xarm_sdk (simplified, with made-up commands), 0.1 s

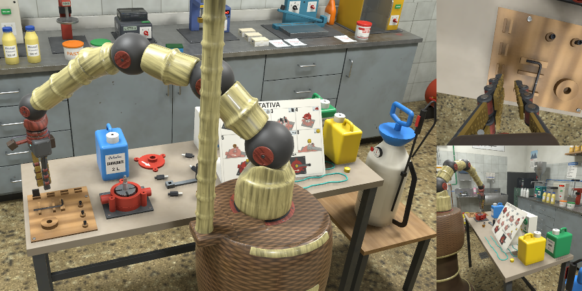R 501 577 75, 0 -1 -100, -96 -27 0, 19. Base. Camera -930 528 1012, 81 -32 -50, -33 -94 6
arm.set_servo_cartesian([501.3, 577.0, 75.0, 179.7, -0.5, -74.4])
arm.set_gripper_position(122)
base.move(0.0, 0.0, 0.0)

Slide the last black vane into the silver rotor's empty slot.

arm.set_servo_cartesian([518.8, 611.2, 70.1, 180.4, 0.2, -85.0])
